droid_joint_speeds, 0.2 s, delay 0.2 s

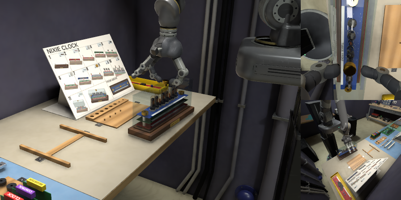R joints -7 23 -12 138 8 23 -6, 416 -28 167, 1 -1 -100, 96 -28 1, 36, tips 0 -31 158, 30 122 159, 0 29 160, -30 124 157. Torso joints 890. Base. Camera 135 1078 541, 27 -89 -36, -95 -30 3

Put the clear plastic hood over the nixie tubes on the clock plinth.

[-0.20, -0.39, -0.19, 0.06, -0.34, 0.38, 0.13, 0.67, 0.000, 0.000, 0.000, 0.000, 0.000, 0.000, 0.000, 0.000, 0.000, 0.000, 0.000, 0.000, 0.000, 0.000, 0.000, 0.00]
